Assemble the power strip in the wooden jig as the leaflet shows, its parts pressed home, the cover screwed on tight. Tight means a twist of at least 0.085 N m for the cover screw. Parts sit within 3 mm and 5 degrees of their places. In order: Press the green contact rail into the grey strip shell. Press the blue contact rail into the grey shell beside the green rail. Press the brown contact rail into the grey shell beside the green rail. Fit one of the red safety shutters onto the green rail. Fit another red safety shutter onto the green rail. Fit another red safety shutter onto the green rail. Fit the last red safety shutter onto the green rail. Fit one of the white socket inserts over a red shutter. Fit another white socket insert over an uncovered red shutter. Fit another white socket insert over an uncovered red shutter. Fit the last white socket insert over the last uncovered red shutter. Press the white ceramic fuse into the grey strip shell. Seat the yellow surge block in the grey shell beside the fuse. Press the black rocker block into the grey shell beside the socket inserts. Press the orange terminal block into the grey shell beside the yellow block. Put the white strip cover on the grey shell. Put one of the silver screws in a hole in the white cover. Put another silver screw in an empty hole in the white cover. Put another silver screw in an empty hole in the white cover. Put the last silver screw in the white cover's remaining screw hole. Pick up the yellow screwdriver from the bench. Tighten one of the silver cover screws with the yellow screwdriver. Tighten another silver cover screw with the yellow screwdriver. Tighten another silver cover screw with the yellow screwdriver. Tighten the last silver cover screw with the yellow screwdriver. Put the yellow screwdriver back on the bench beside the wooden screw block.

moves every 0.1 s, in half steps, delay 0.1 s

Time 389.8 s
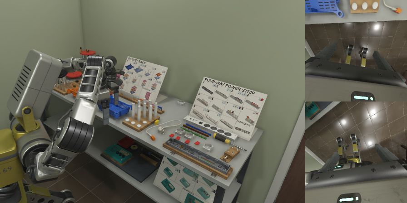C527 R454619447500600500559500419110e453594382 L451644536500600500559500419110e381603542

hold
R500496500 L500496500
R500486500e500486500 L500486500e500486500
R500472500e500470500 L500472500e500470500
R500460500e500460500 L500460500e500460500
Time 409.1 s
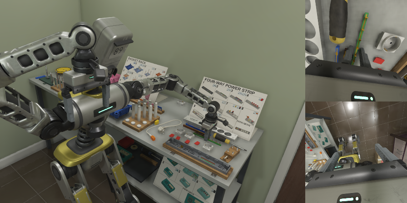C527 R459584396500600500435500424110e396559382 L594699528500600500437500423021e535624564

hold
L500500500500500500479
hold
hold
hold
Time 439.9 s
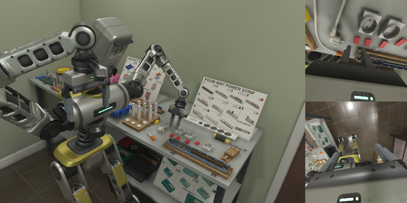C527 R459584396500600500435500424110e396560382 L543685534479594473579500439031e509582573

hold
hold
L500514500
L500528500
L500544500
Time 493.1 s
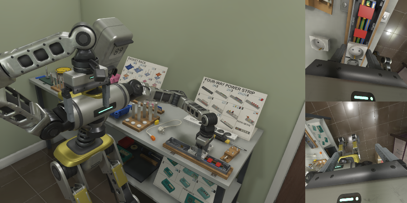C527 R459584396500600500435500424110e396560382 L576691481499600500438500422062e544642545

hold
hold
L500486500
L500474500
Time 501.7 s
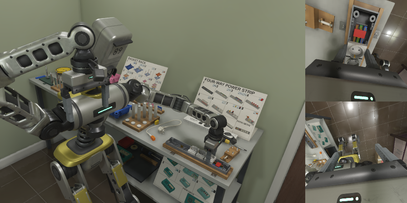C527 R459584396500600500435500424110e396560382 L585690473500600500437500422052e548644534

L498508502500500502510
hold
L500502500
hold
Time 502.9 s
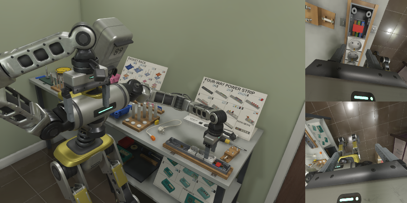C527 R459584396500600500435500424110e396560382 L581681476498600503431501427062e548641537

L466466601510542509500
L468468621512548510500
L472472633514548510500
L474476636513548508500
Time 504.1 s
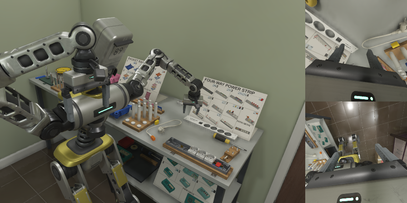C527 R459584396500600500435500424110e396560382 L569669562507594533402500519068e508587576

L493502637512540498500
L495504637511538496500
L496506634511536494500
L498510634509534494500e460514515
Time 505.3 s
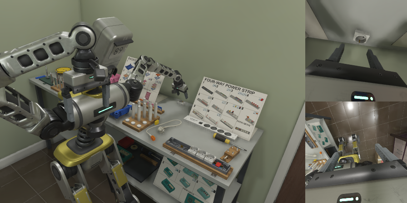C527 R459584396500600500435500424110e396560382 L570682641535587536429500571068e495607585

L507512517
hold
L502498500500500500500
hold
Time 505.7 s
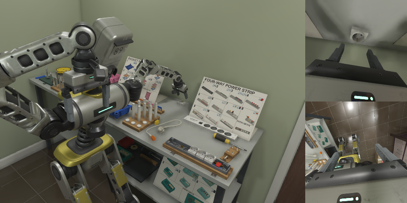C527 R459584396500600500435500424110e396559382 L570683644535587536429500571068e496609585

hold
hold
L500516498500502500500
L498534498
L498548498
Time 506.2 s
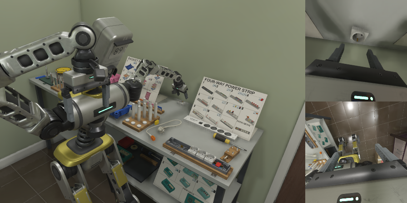C527 R459584396500600500435500424110e395559382 L570686643536587535430500571068e497611585

L498552498500502500500
L498542498
L500528500
L500514500
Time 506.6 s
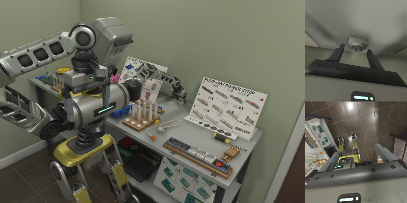C527 R459584396500600500435500424110e396559382 L570695643536587535431500572068e498617585

hold
hold
L500500500
L500500500500500500460
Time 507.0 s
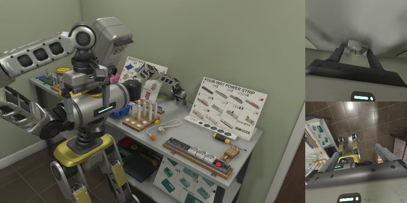C527 R459584396500600500435500424110e395559382 L570697643536587535431500572068e499617585

L500500500500500500460
L500500500500500500460
L500500500500500500490
L500500500500500500490
L500500500500500500490
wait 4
L497486492
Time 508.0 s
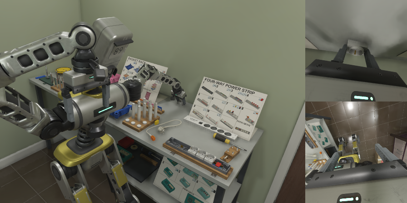C527 R459584396500600500435500424110e396559382 L570697643536587535431500572053e499617585

L493470483500502500500
L490454463500506500500
L491448437498512500500
L497448409500520500500
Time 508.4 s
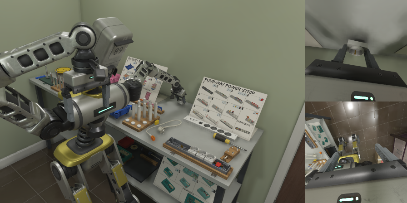C527 R459584396500600500435500424110e396559382 L568689637537587534433499574053e492606585

L501452388500526500500
L507462375498530500500
L511470370498534498500
L514478368498534498500
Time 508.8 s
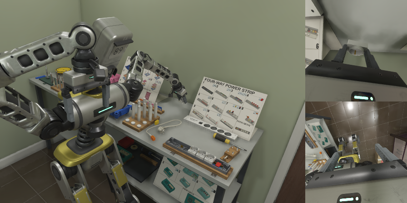C527 R459584396500600500435500424110e396559382 L569680613543587526449499586053e485593583

L516482367498534500500
L518488367500534500500
L518490367500534500500
L518492365498536500500
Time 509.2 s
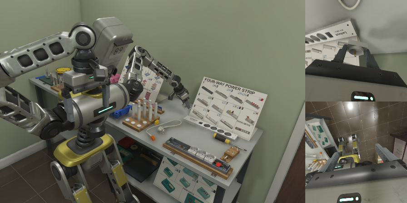C527 R459584396500600500435500424110e396559382 L572676584549586514473500596053e486588581

L520494367498536500500e525510502
L522498368500534500500e535520504
L522500368500534500500e545522505
L522500368498534500500e559526500
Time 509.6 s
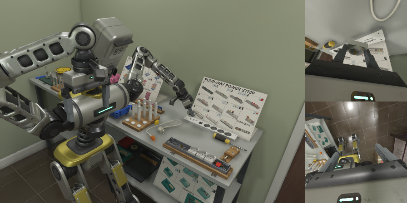C527 R459584396500600500435500424110e396560382 L576675555550586501499499600053e494591581

L524500368498534498500e566532497
L524504368500534498500e578538491
L525504370500532500500e583546486
L525504370500532500500
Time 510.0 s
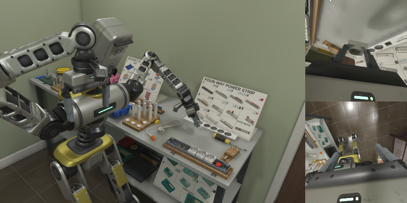C527 R459584396500600500435500424110e396560382 L580675526549586488524500597053e510600579

L527506372500532500500
L529508371498530500500
L531510373498528500500
L534512375500528498500
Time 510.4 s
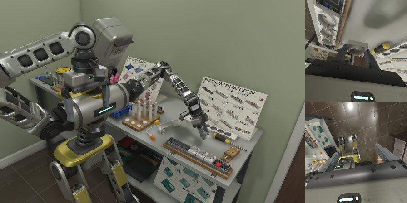C527 R459584396500600500435500424110e396560382 L586677497544587477546500589053e530614570

L534512379500526498500
L533510395500518498500
L530510416500512498500e548540433
L524510439498508500500
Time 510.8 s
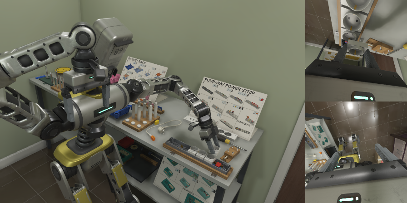C527 R460584396500600500435500424110e396560382 L593679473540586470560500580053e543627554

L518506462498504500500
L509504482
hold
hold
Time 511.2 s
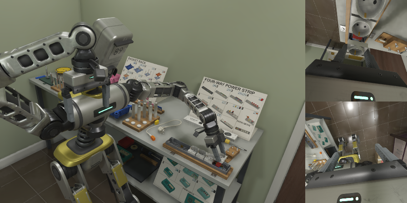C527 R459584396500600500435500424110e396560382 L596681465539586468562500578053e546629549

hold
hold
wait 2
L498510498495502497500
L498522498491502495500
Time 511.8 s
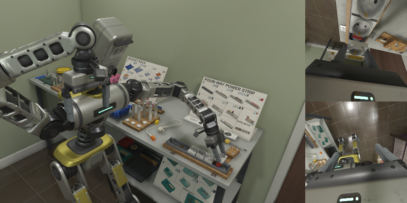C527 R459584396500600500435500424110e396560382 L596682465540585467562501578053e545629550

L496528499491500497500
L498526498494500499500
L498520500
L500514502
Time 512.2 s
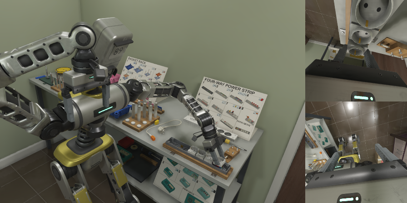C527 R459584396500600500435500424110e396560382 L595687465541583463563504578053e544630551

L503508504
L505502505
L505502505504500497500
L503502504507500495500
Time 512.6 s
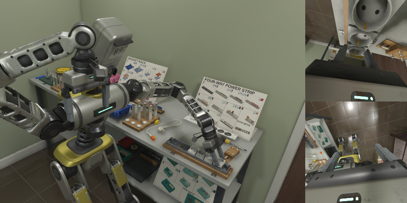C527 R459584396500600500435500424110e396560382 L595688465541583463563503578053e544630551

L499502504
L495502507504500497500
L495502505504498501500
L496504503505500505500
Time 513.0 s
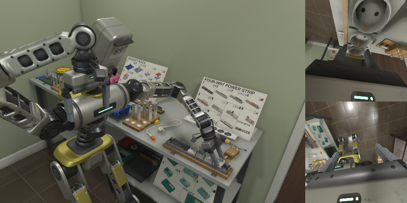C527 R459584396500600500435500424110e396560382 L595688466543583466563500578053e545631551

L498506502505500507500
L500506500505500507500
hold
L500502502502500502500
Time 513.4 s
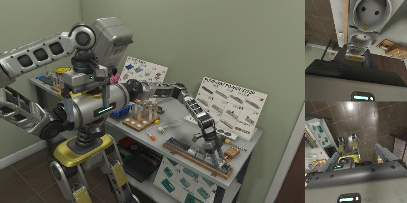C527 R459584396500600500435500424110e396560382 L595689466540586468563500578053e545631549

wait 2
L500506502
L500512502
L500516502
L500520502
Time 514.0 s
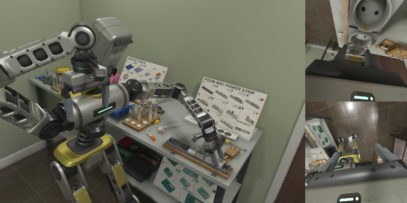C527 R459584396500600500435500424110e396560382 L595689466540586468563500578053e545631549

hold
L500520502
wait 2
L500524502
L500528502
L500530502
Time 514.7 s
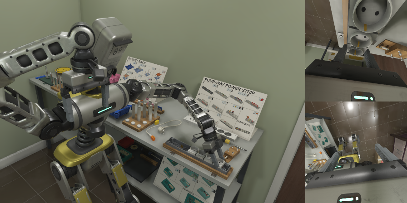C527 R459584396500600500435500424110e396560382 L595689465540585467563500578053e545631549

L500532502
hold
hold
L500524502
L500514502503500504510
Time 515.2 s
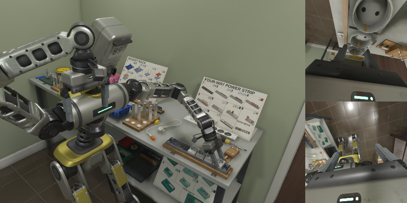C527 R459584396500600500435500424110e396560382 L595689465541585467563500578053e545631549

hold
L498512500503500504500
hold
hold
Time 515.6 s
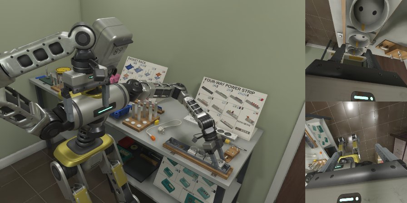C527 R459584396500600500435500424110e396560382 L595689466540586468563500578062e545631549

hold
L498498500
L498484500502498500500
L504470501502490500500
L509468507502480502460
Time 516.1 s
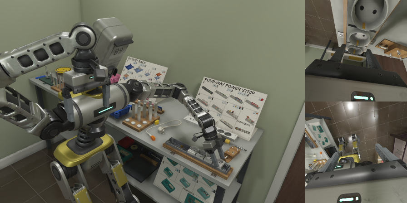C527 R459584396500600500435500424110e396560382 L595686466541586470560500580063e546631549

L515478516502462502460
L520488523502446502460
L523494529501434504490
L526496532501426504500
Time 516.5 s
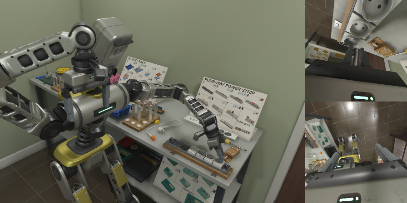C527 R459584396500600500435500424110e396560382 L599683471547588487526500596020e548632545

L526498534501424504500
L526500534501424504500
L524502534501424506500e517506455
L522504533499426504500
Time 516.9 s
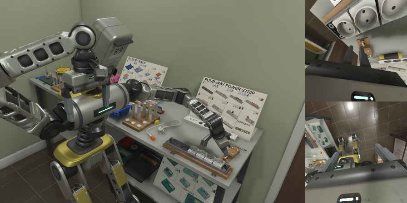C527 R459584396500600500435500424110e396560382 L605683478543589514470499595020e551634536

L521504531498436502500
L519504527498448502500
L516504522500462502500
L513506516500476502500
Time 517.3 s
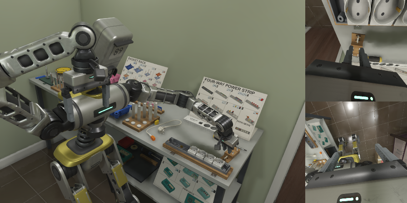C527 R459584396500600500435500424110e396560382 L609683484532590529434499575020e553635529

L510504509500490500500
hold
L500500500
L500500500500500500500
hold
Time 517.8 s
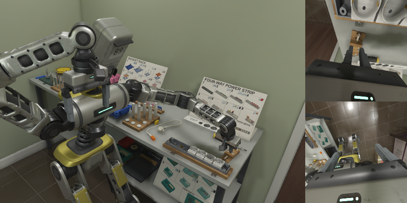C527 R459584396500600500435500424110e396560382 L611684485530590530431499572020e553635528

L500500500
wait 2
L498512500
L498526500
L498540498498500498500
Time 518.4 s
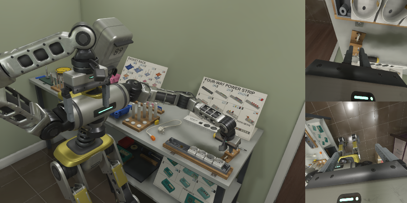C527 R459584396500600500435500424110e396560382 L610686485530590530431499572020e553636528

L498546498
L498540498
L500528500
L500512500
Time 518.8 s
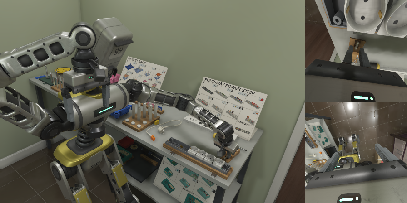C527 R459584396500600500435500424110e396560382 L610694485531590529431500572020e552639528

L500504500
hold
L500500500500500500480
hold
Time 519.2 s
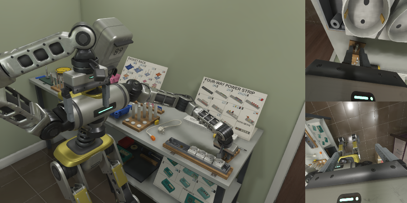C527 R459584396500600500435500424110e396560382 L610695485531590529431500572015e552640528

hold
hold
hold
hold
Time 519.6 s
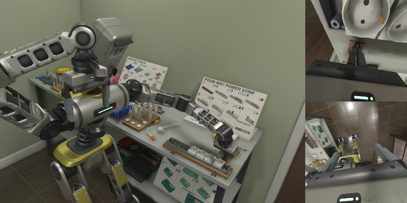C527 R459584396500600500435500424110e396560382 L610695485531590529431500572005e552640528

L500484500
L498470502500496500500
L489462506500480500500
L477464510500462500500
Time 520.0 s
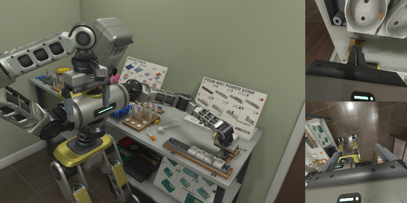C527 R459584396500600500435500424110e396560382 L610691485530590530428500570005e552638528

L466470512500442502500
L458476515500428502500
L452480516500420500500e506494485
L450484517500418500500e507480495
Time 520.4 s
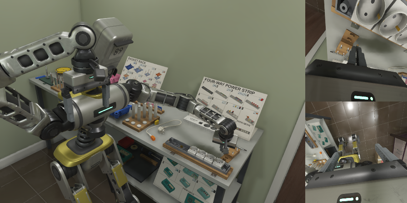C527 R459584396500600500435500424110e396560382 L602685488513591540405500531005e553637525

L450486515500416502500e508470501
L449488513500416502500e506464511
L449490513500416500500e504462522
L449492513500416500500e499464531
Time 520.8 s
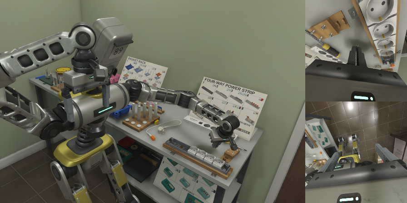C527 R459584396500600500435500424110e396560382 L591682492487591540405500469005e554630528

L449494509500416502500e496464535
L448496507498416502500e491474544
L449498509498416500500
L451498508500416500500
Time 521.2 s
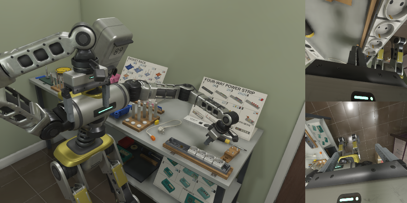C527 R459584396500600501435500424110e396560382 L580681494465590525442500419005e552625537

L450500506500416500500
L450502506498416500500
L451504508498416502500
L453504508500416502500
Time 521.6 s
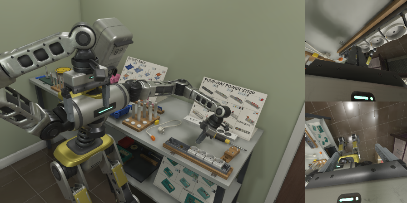C527 R459584396500600500435500424110e396560382 L569681496458591499501500400005e544623553

L451508508500418500500
L449512511500420500500
L449518513498428500500
L453522512498440500500
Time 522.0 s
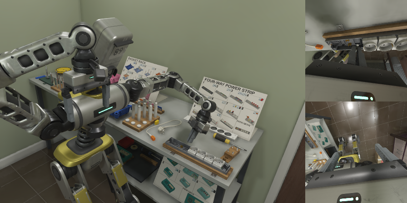C527 R459584396500600500435500424110e396560382 L558683498465590475558500419005e531616568

L461522511500458500500
L471520509500478500500
L485514505500492500500
hold
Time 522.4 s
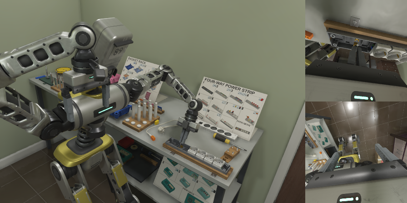C527 R459584396500600500435500424110e396560382 L550687500473590466578500437005e525612573

hold
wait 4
L502502500
L502506498
L502510498
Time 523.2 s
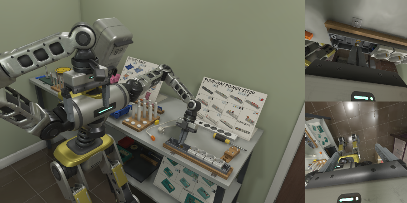C527 R459584396500600500435500424110e396560382 L550688500473590466578500437005e525613573

L502512498
L500512500
L500510500
L500510500
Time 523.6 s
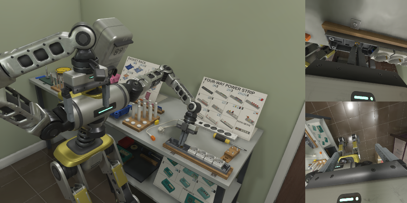C527 R459584396500600500435500424110e396560382 L551690500473590466578500437005e526613572

L500512500
L500512500
L500512500
L500500500
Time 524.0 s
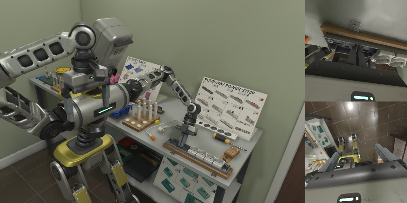C527 R459584396500600500435500424110e396560382 L550692500473590466578500437005e527614572

hold
hold
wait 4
L500502500
L500506500
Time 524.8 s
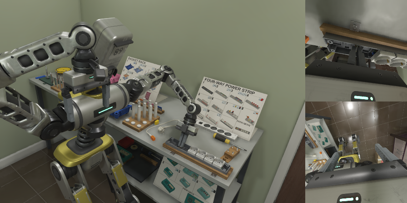C527 R459584396500600500435500424110e396560382 L550692500473590466578500437005e527614572

L500506500
L500508500
hold
L500508502502498500500
